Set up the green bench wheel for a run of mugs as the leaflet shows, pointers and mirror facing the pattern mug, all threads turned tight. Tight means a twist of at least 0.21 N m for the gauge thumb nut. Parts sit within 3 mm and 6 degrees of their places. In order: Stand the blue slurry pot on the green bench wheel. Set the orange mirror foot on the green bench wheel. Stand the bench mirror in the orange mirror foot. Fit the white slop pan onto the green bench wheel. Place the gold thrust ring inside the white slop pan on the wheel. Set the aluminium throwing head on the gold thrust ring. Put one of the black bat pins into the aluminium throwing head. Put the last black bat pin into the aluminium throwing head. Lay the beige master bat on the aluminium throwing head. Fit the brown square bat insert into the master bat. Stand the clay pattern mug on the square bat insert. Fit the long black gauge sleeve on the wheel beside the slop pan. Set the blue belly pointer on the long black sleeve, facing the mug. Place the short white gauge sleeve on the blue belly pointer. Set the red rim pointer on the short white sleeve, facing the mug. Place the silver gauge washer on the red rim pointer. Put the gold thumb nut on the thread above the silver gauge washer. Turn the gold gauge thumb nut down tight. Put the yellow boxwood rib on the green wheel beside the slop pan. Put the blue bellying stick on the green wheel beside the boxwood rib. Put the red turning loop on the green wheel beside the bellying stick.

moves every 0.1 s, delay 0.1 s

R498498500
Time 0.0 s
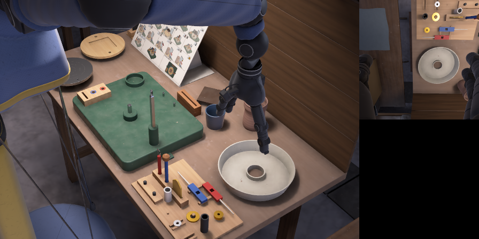C541 R544731506501600500448501586152t500408677i515590678m485590678e473597438

R498498501 B499503500
B497510501
B493520502
B489530502
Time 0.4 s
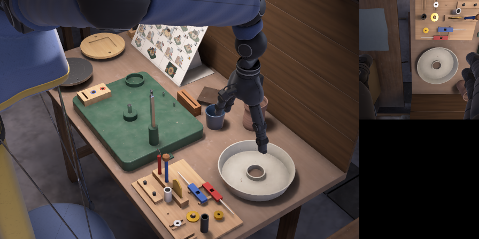C541 R541732509500600500448500585152t500408677i515590678m485590678e470597441

B487539503
B484547504
R499499501 B481554504
B480559504
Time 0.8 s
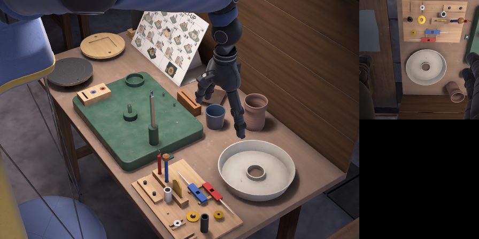C541 R525731525501600500447501585152t500408677i515590678m485590678e455597455

B479562505
B478564505
B478564505
B479562505
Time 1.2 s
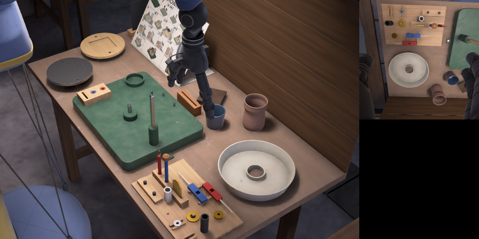C541 R504731545500600500446501584152t500408677i515590678m485590678e435597475

B480558504
B482553504
B484546504
B487538503
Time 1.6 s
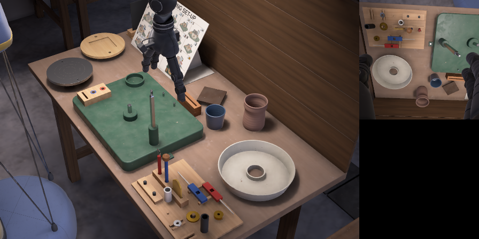C541 R484731564501600499445501583152t500408677i515590678m485590678e418598491

B491529502
B494519501
hold
hold
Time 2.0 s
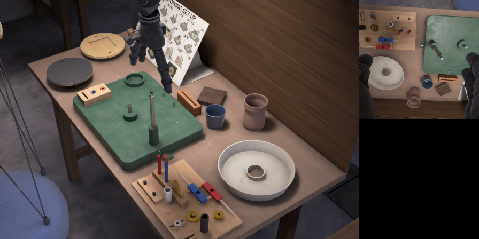C541 R479731569501600499444501583152t500408677i515590678m485590678e411598498

hold
hold
hold
hold
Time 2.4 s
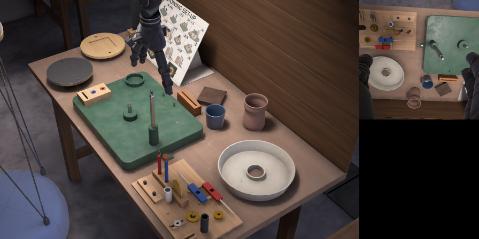C541 R479731569501600500444501583152t500408677i515590678m485590678e411597498

hold
hold
hold
R499501500
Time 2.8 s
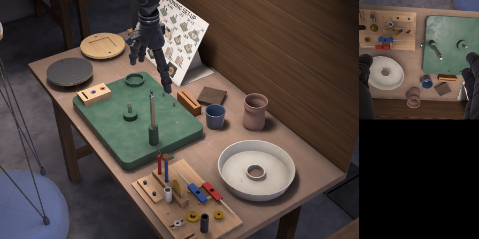C541 R479731569501600500444501583152t500408677i515590678m485590678e411597498

R498506501e501510499
R498513501e500518499
R498518501e500523499
R498515500e500520499
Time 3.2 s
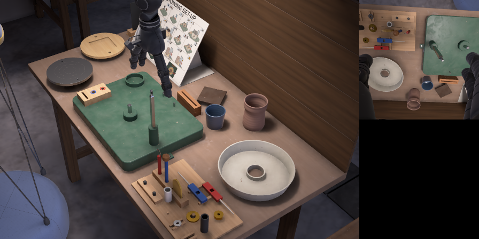C541 R479738569501600500444501583152t500408677i515590678m485590678e411603498

R498508500e500512499
hold
hold
hold
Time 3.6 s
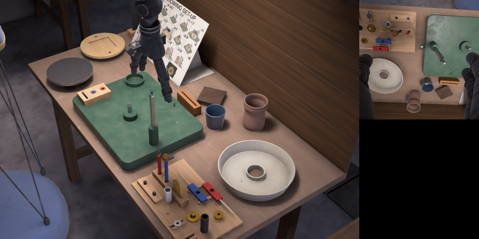C541 R478739569501600500444501583152t500408677i515590678m485590678e411605497

hold
hold
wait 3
R499499501
R499499501501501499500
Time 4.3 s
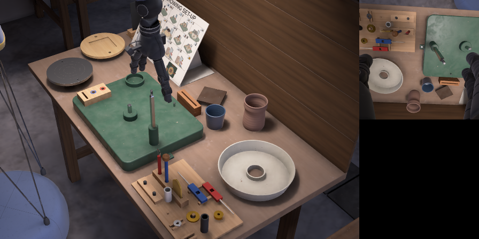C541 R479740569501600500444501583152t500408677i515590678m485590678e411606498

hold
R498499500501501500500e499508495
R499500500501501500500e500510495
R500501500501502500500e499509494
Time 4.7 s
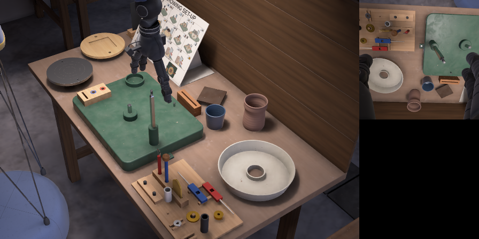C541 R479740569501600502446499584152t500408677i515590678m485590678e410608496

R499500501501502499500e499508495
R499500501502502499500e498509494
R499500501e498510493
R500501501502502500500e499511493
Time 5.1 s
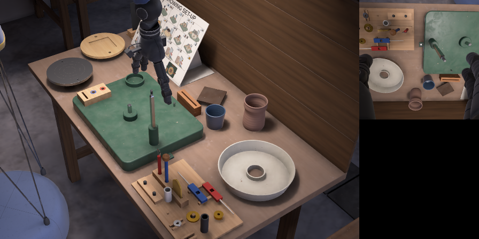C541 R479741569502600504448498586152t500408677i515590678m485590678e409611493

R500502502502502500500e499512493
R500501502502503499500e498512493
R500501503502503499500
R500502503503502499500e497513492
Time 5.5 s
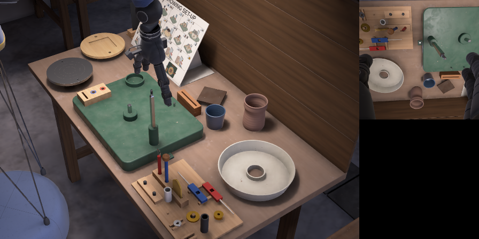C541 R480742570503600507452495588152t500408677i515590678m485590678e408615491

R500503503503502499500e497516491
R500502504503503499500e498516492
R500502505503503500500e499516493
R501503506503503500500e499517492
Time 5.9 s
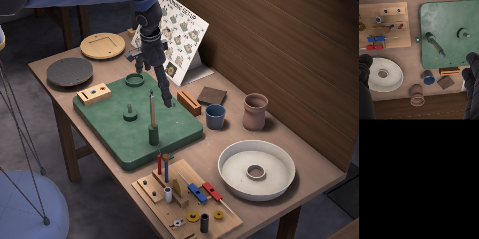C541 R481744572503599512456491589152t500408677i515590678m485590678e407621487

R501504506503503499500e499517493
R501503506503503499500e499516493
R501503507504503500500e500518494
R502503509504503500500e500518494
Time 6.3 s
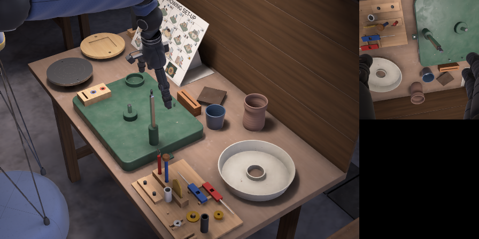C541 R482746574505599517459487590152t500408677i515590678m485590678e407628485

R502504510504502499500e501520495
R502503511504502499500e501517496
R502502511504503500500e502519496
R501503513504503500500e503520497
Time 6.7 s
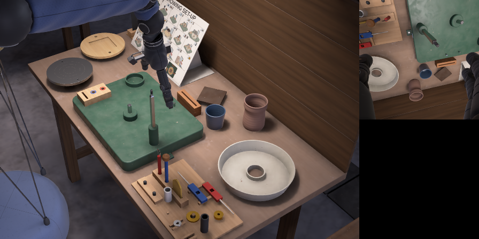C541 R484748579506597523463481591152t500408677i515590678m485590678e407636483

R503503514504502499500e503518498
R503503515504502499500e504518499
R503503516504502500500e505519499
R503502518504502500500e507519501
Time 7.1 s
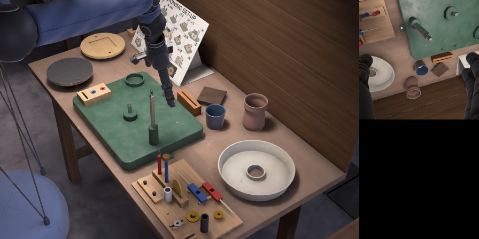C541 R486750586507596529466475591152t500408677i515590678m485590678e409644482

R503502518504502500500e505519499
R504501519504502499500e506519501
R504501520504502500500e507518501
R503500522504501500500e508518502
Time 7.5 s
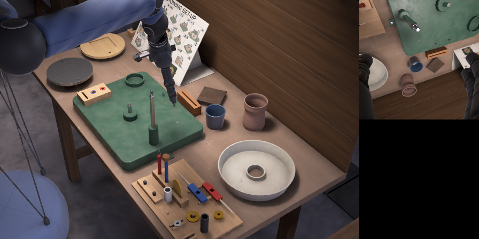C541 R488752594507594534469470590152t500408677i515590678m485590678e413653483

R503499523504501500500e509515504
R504499524504501500500e510515504
R504499523504501500500e510516505
R503499524504500500500e510514506
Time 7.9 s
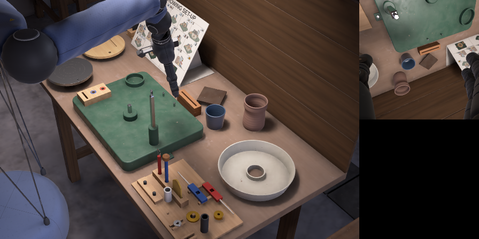C541 R490752603508592539470465589152t500408677i515590678m485590678e417661485

R501499524503500500500e512513507
R500500525503500501500e513514509
R500499526503499501500
R499499526503499501500
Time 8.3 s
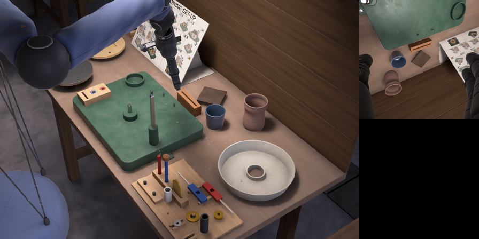C541 R491752615506590543470460587152t500408677i515590678m485590678e423667489

R499498526502499501500
R499498526502498501500
R498498526502498501500
R497498525501498501500
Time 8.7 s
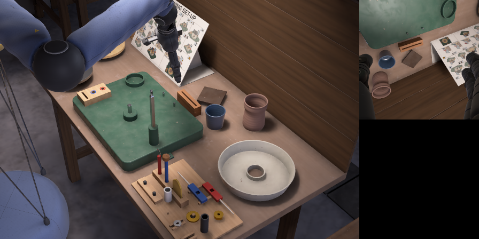C541 R491752626503589546468457585152t500408677i515590678m485590678e430673495

R496498526500497501500e518501515
R496498526500497501500e518490515
R495497529500496501500e519491518
R494497533500495502500e524495523
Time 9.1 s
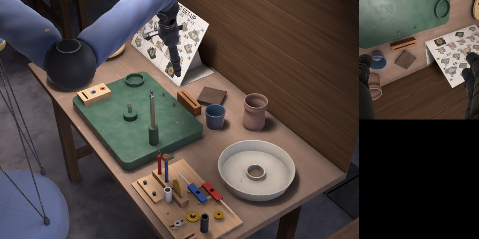C541 R490752633501589546467457584152t500408677i515590678m485590678e436674500

R495497535499495502500e526495526
R495497532498495501500e524495525
R494497526498496501500e519495521
R493497520498496501500e516495518
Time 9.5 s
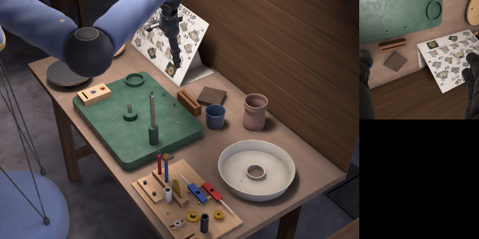C541 R488752646495590544462457582152t500408677i515590678m485590678e445672510

R492498517498496501500e515493517
R492499516497496500500
R493498516497496500500
R494499515496496501500
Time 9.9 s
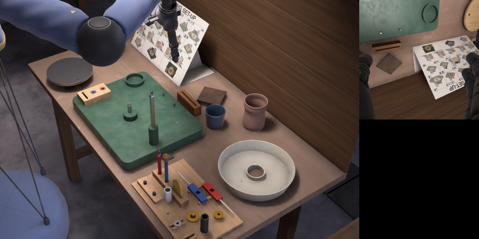C541 R485752652492591540458460581152t500408677i515590678m485590678e452670518

R494498514496496501500e514483519
R495498512496497500500e512477517
R495496510496497499500e510478517
R495496509495497499500e511485517
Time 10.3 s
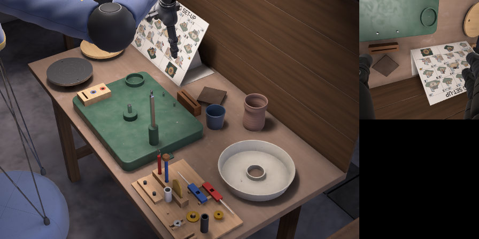C541 R483752658490594534453465581152t500408677i515590678m485590678e457662527

R496495507495497499500e510487519
R498495507495497499500e509482516
R498497505495497499500e508484516
R499494504495498499500e507485515
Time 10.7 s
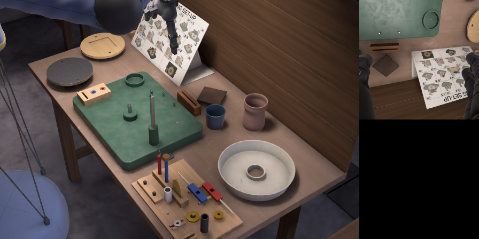C541 R483751660490596528450471581152t500408677i515590678m485590678e461656534

R499493503495498499500e506482514
R499495502495498499500e506484515
R500493502495498498500e505484513
R501493501495498498500e504483512
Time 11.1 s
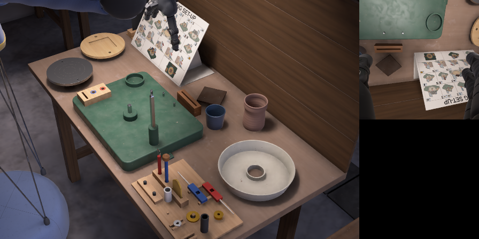C541 R484748661491597521447477582152t500408677i515590678m485590678e463648541

R501493499496499498500e502485511
R501492499496499498500e502485511
R501493499495499498500e503485512
R502493498496499499500e502485512
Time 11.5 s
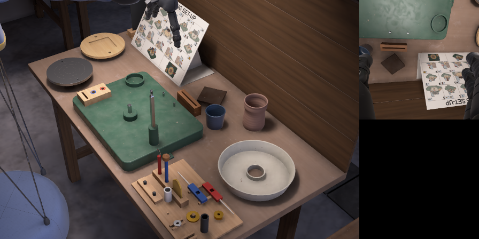C541 R485746660493599515445484582152t500408677i515590678m485590678e464640546

R502493498496500499500e501486510
R503492498496500498500e501487510
R503492497496500498500e500486508
R502492497496500498500e500487508
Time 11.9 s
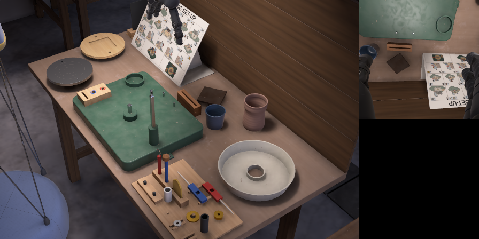C541 R487744659495599509444489582152t500408677i515590678m485590678e464634550

R502492497497500498500e500490507
R502493497497499498500e500490506
R502493497497499498500e500490507
R501494497497500499500e500492507
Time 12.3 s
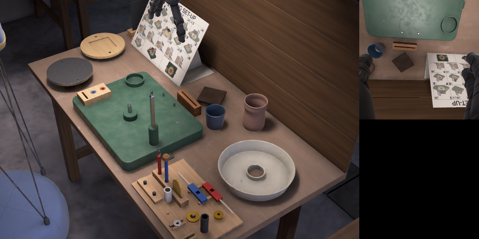C541 R489741657497600505443494582152t500408677i515590678m485590678e464628552

R501494497498501499500e499492505
R501494498498500498500e499493504
R500495498498500499500e500495505
R500495498498500499500e500496504
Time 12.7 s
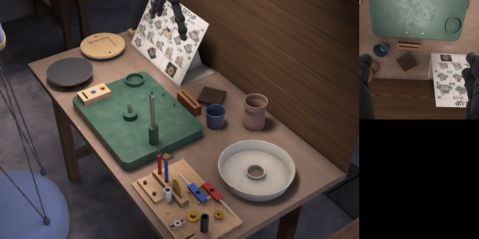C541 R490739656499600502444498583152t500408677i515590678m485590678e463625554

R501495499e500496503
R500496499499500499500
R499497499
hold
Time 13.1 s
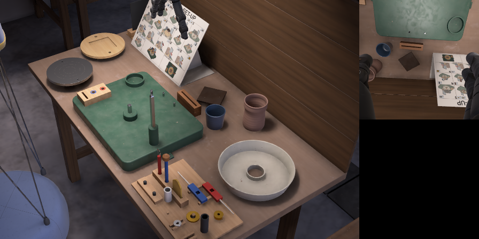C541 R490738655500600500444500583152t500408677i515590678m485590678e463623555

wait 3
R498498500
R497497501
R497497501
hold
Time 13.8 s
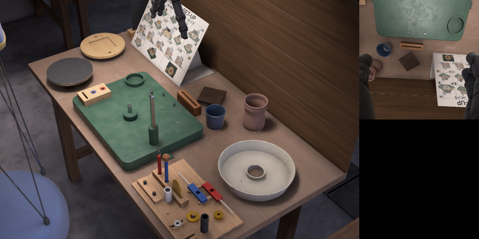C541 R490738655500600500444500583152t500408677i515590678m485590678e463623555

R498498500
hold
Rt500501500i500499500m500499500
R503506497t500509500i500491500m500491500
R512517492t500512500i500488500m500488500
R520529487t500511500i500489500m500489500e504515498
